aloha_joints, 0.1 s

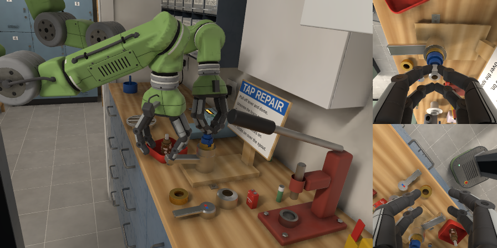R joints 5 -32 85 62 115 153 -43, 439 -230 162, 0 0 -100, -90 44 0, 48, tips 18 -32 147, 18 32 146, -18 32 147, -18 -32 146. L joints -26 23 51 29 157 112 1, 586 -110 157, 6 -29 -96, 98 19 0, 3, tips 18 9 146, 18 -10 147, -18 -5 145, -18 5 145. Torso joints 847. Base. Camera 379 -820 477, 17 90 -39, 98 -16 6
[-0.447, 0.397, 0.896, 0.499, 2.738, 1.961, 0.026, 0.03, 0.018, 0.009, 0.146, 0.018, -0.010, 0.147, -0.018, -0.005, 0.145, -0.018, 0.005, 0.145, 0.089, -0.564, 1.489, 1.081, 2.015, 2.676, -0.755, 0.38, 0.018, -0.032, 0.147, 0.018, 0.032, 0.146, -0.018, 0.032, 0.147, -0.018, -0.032, 0.146, 0.847, 0.000, 0.000, 0.000]

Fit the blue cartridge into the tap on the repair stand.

[-0.448, 0.395, 0.883, 0.502, 2.746, 1.944, 0.032, 0.00, 0.018, -0.013, 0.134, 0.018, 0.021, 0.128, -0.018, 0.021, 0.128, -0.018, -0.021, 0.128, 0.089, -0.565, 1.489, 1.081, 2.015, 2.676, -0.755, 0.38, 0.018, -0.032, 0.147, 0.018, 0.032, 0.146, -0.018, 0.032, 0.147, -0.018, -0.031, 0.147, 0.847, 0.000, 0.000, 0.000]
